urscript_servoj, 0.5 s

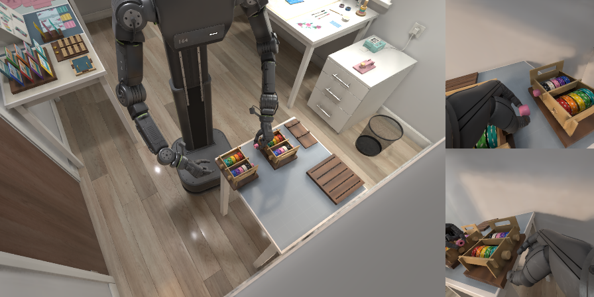R joints 1 20 -22 68 106 -40 -34, 420 -88 51, -13 85 -50, 99 15 0, 21, tips 12 16 104, 13 62 106, 6 36 62, -8 34 56, -18 33 50. L joints -9 30 -26 99 23 -29 45, 417 143 73, 8 -52 -85, -99 -12 -1, 5, tips 13 -27 104, 13 -52 105, 6 -38 53, -8 -36 47, -18 -35 43. Torso joints 919. Base. Camera 903 -245 986, -49 22 -84, 39 92 1
servoj([0.0225, 0.3451, -0.3865, 1.1817, 1.8490, -0.6975, -0.5918]) # right
rq_move(188) # right
set_thumb([0.012, 0.016, 0.104]) # right
set_index([0.013, 0.062, 0.106]) # right
set_middle([0.006, 0.036, 0.062]) # right
set_ring([-0.008, 0.034, 0.056]) # right
set_little([-0.018, 0.033, 0.050]) # right
servoj([-0.1583, 0.5199, -0.4502, 1.7278, 0.3939, -0.5139, 0.7891]) # left
rq_move(238) # left
set_thumb([0.013, -0.027, 0.104]) # left
set_index([0.013, -0.052, 0.105]) # left
set_middle([0.006, -0.038, 0.053]) # left
set_ring([-0.008, -0.036, 0.047]) # left
set_little([-0.018, -0.035, 0.043]) # left
set_torso([0.919])
set_base([0.000, 0.000, 0.0000])

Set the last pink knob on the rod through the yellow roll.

servoj([0.0327, 0.2924, -0.3921, 1.1303, 1.8422, -0.6844, -0.6348]) # right
rq_move(187) # right
set_thumb([0.013, 0.015, 0.104]) # right
set_index([0.013, 0.063, 0.105]) # right
set_middle([0.005, 0.036, 0.062]) # right
servoj([-0.1260, 0.3783, -0.4891, 1.5752, 0.3410, -0.4274, 0.7741]) # left
rq_move(255) # left
set_thumb([0.015, -0.039, 0.100]) # left
set_index([0.014, -0.039, 0.101]) # left
set_base([0.000, 0.000, 0.0001])
